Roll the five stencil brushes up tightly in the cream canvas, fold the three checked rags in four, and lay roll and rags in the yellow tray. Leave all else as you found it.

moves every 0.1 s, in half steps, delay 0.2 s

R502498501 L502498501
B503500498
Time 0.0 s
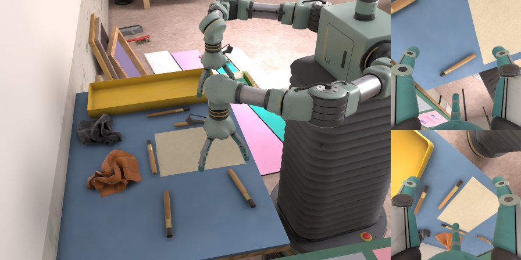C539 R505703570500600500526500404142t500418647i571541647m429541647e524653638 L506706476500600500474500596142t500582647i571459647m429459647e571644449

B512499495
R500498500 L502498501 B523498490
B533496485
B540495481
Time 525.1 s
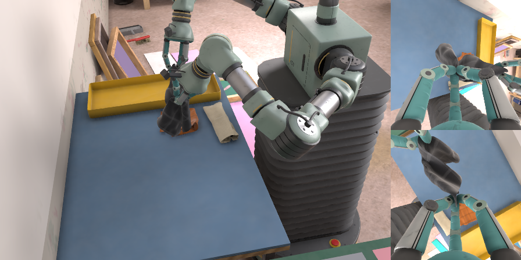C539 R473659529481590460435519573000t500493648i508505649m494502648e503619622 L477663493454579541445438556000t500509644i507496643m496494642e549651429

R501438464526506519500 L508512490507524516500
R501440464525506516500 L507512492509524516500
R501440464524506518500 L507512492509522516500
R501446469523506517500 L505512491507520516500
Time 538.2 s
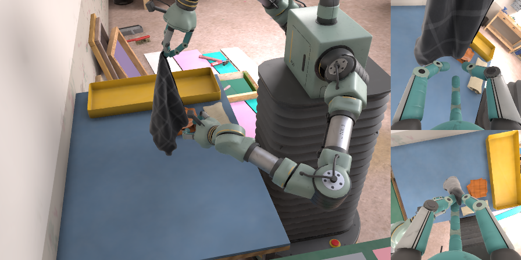C539 R471637516461592504548516586000t500493648i508505649m494501648e524598576 L486701502456544579526422557028t500522647i519489646m481489647e572688422

hold
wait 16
Re489512494
hold
Re484518496
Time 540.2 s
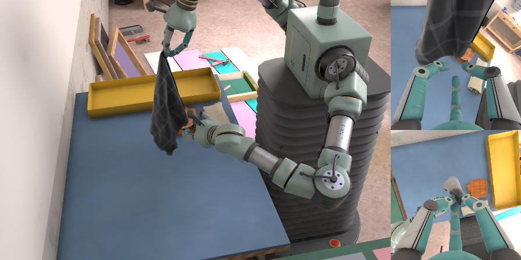C539 R471637516461592504548516586000t500493648i508505649m494501648e524598576 L486701502456544579526422557028t500522647i519489646m481489647e572688422

R502500505500504500500 L503496504
R502500508500506500500 L503494506498498499500
R501498510500510500500 L501492510498496499500
R500496512500514500500 L502490513498494499500
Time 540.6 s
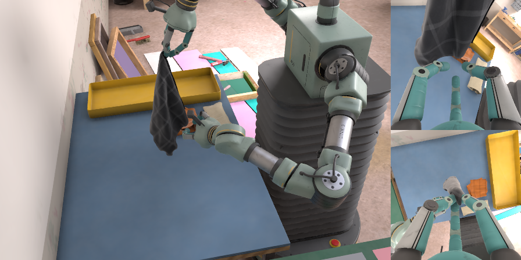C539 R471637516461592504548516586000t500493648i508505649m494501648e522600577 L486701502456544579526422557028t500522647i519489646m481489647e572688422

R500496512500518500500 L500488516500494500500
R499498513500518500500 L501486519498494499500
R499498513500518500500 L501486519498492499500
R499498515500520500500 L500486521498490499500
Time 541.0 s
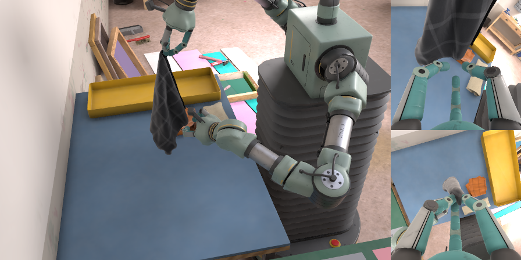C539 R471637518462592508556516581000t500493648i508505649m494501648e523600575 L486700504454544577523423559028t500522647i519489646m481489647e572687422

R499498513500520500500 L501486523498490499500
R499498513500520500500 L500484525498490499500
R499498513499518502500 L500482525499490497500
R499498513499518502500 L500482525499488497500
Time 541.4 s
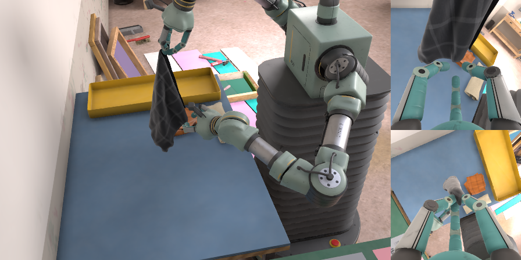C539 R470637520464592512566516574000t500493648i508505649m494501648e524601574 L486698507450546573519423561028t500522647i519489646m481489647e570687423

R499498515500518500500 L501482528498488499500
R499498515500520500500 L501482528498488499500
R499498513500520500500 L501482528498488499500
R499498513500520500500 L501480528498488499500
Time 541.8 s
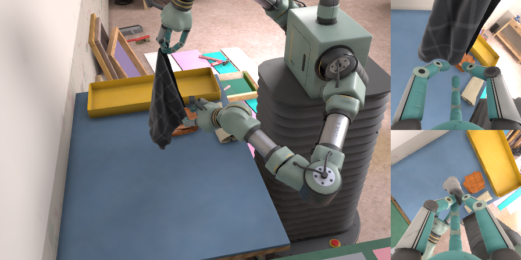C539 R469637522465592517574516566000t500493648i508505649m494501648e524601572 L485695512445547569514423563028t500522647i519489646m481489647e567686424

R499498513500518500500 L501480528500488500500
R499498515500518500500 L501482528500488500500
R499498515500520500500 L501482528500488500500
R499498515500520500500 L501482528500488500500
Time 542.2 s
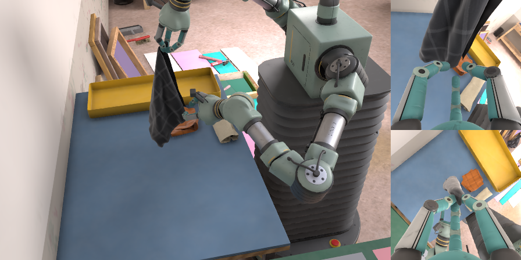C539 R469637524467592521581516556000t500493648i508505649m493501648e525602569 L485692516441547565509423564028t500522647i519489646m481489647e562686426

R499500513502516501500 L501482523499490502500
R500500512502512501500 L501486519499490502500
R501500510499510502500 L500488516
R502498508499508502500 L502492513500496500500
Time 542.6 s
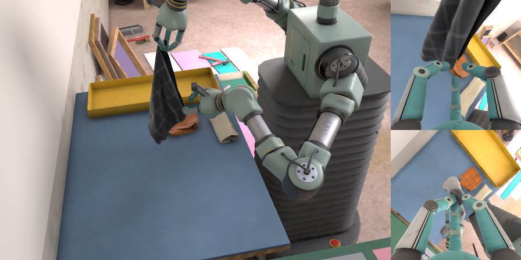C539 R468637525470592524586516548000t500493648i508505649m493501648e526604566 L485690520437547561505424564028t500522647i519489646m481489647e557687429

hold
R504498505500502500500
R504500505
hold
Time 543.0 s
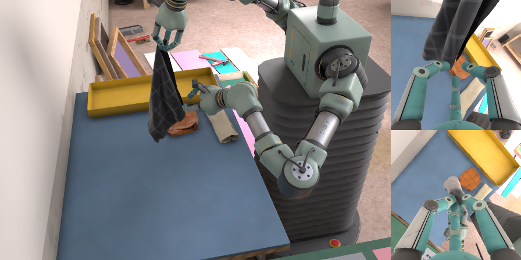C539 R467637526470592526589517543000t500493648i508505649m493501648e526605565 L484688521434547559503424564028t500522647i519489646m481489647e555687431

hold
hold
hold
R506500506
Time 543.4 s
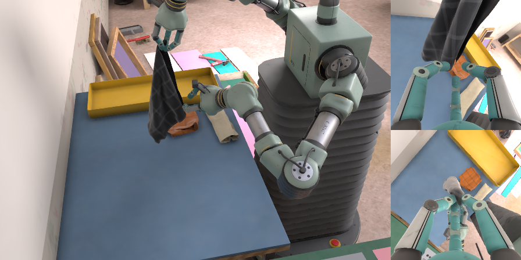C539 R467637526471592526589516543000t500493648i508505649m493501648e526605565 L484688521435547559503424564028t500522647i519489646m481489647e555687431

hold
R505498507
hold
hold
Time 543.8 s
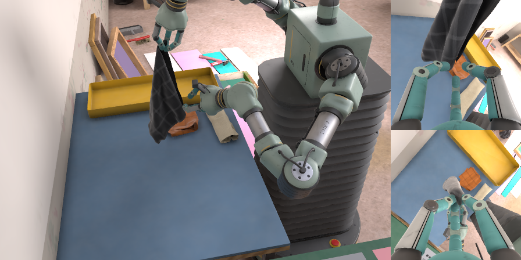C539 R468637526471592526589516543000t500493648i508505649m493501648e526604565 L484689521435547559503424564028t500522647i519489646m481489647e555687431

R504500505
hold
hold
hold
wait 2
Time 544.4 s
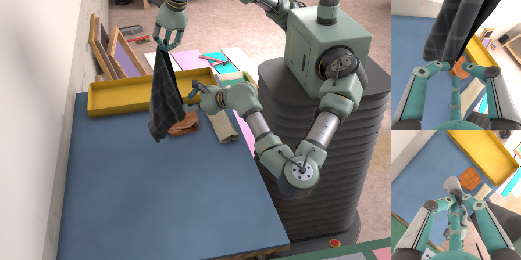C539 R468637527471592526589516543000t500493648i508505649m493501648e525604566 L484689521435547559503424564028t500522647i519489646m481489647e555687431

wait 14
L501498507500498500500
L498500512
L496504520500496500500
L494506524500494500500
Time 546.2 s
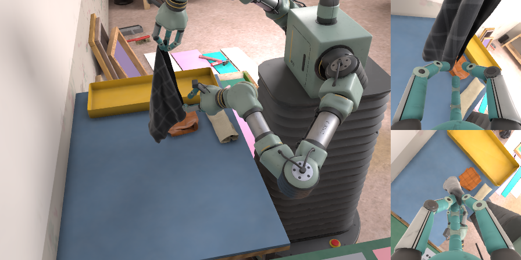C539 R468637527471592526589516543000t500493648i508505649m493501648e525604566 L484689521434547559503424564028t500522647i519489646m481489647e555687431

L495508527500494500500
L495506525499494502500
L496504520
L499504515500496500500
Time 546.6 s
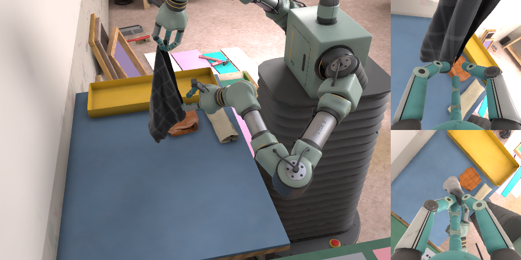C539 R468637527471592526589516543000t500493648i508505649m493501648e525604566 L483690524433547557501423564028t500522647i519489646m481489647e551689434

hold
hold
hold
L500496504
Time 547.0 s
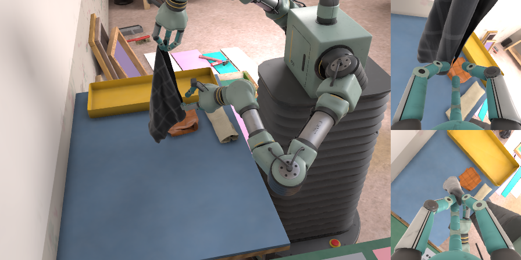C539 R468637527471592526589516543000t500493648i508505649m493501648e525604566 L482691528431547555499423564028t500522647i519489646m481489647e549690436

L498496508
L494496511
L492498514
L490498515
L489498517
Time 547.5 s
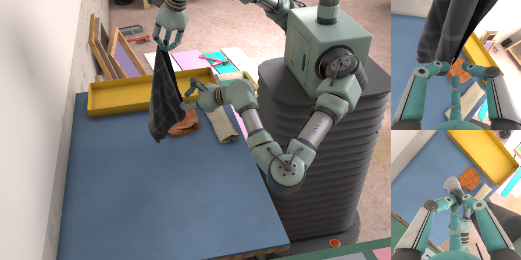C539 R468637527471592526589516543000t500493648i508505649m493501648e525604566 L482691528431547555499423564028t500522647i519489646m481489647e548690437

R504498505 L490498515
L492498514
L496496511
L497496510
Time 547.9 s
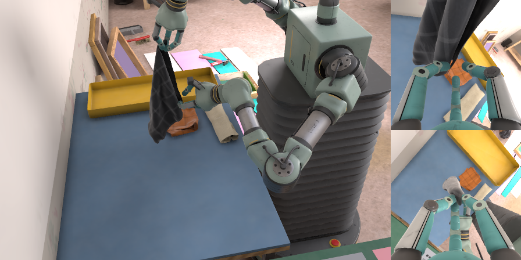C539 R468637527471592526589516543000t500493648i508505649m493501648e525604566 L479691531431547555499423564028t500522647i519489646m481489647e545691439

hold
hold
hold
hold
